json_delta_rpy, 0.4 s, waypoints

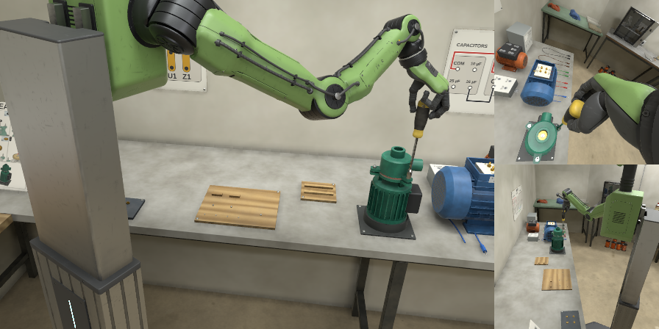R 608 -497 382, 14 14 -98, 16 -98 -11, 33, tips 14 23 124, 24 72 126, 6 70 124, -10 42 58. Base. Camera -530 -760 767, 72 52 -46, 60 -80 2

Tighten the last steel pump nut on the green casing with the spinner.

{"arm": {"position": {"x": 0.6, "y": 1.3, "z": 0.7}, "rotation": {"roll": -3.8, "pitch": 22.9, "yaw": 45.1}, "grip": 0.36, "thumb": {"thumb_x": 1.0, "thumb_y": -0.9, "thumb_z": 0.0}, "index": {"index_x": -0.1, "index_y": -0.4, "index_z": 0.0}, "middle": {"middle_x": 0.0, "middle_y": 1.9, "middle_z": 0.8}, "ring": {"ring_x": 0.0, "ring_y": -1.8, "ring_z": 6.0}}}
